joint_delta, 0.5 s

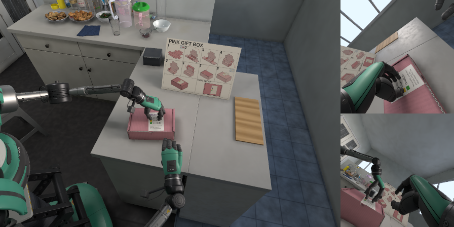R joints 45 54 -47 80 -4 49 68, 587 -175 967, 43 80 -42, 19 38 91, 9, tips 15 29 124, 16 64 125, 6 43 75, -10 40 66, -21 39 60. L joints 67 17 -53 74 44 -67 13, 646 21 891, 2 -1 -100, -87 49 -2, 24, tips 15 -27 124, 21 -66 126, 4 -66 125, -13 -67 122, -28 -69 110. Torso joints 235. Base. Camera 354 -538 1672, 36 53 -76, 84 -54 2

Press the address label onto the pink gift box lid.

R500500500499500500500501t500500500i499500500m500500499r500500499l499500499 L500498501498500498499501t500500500i500500499m500500501r500500499l500500500 B500500500
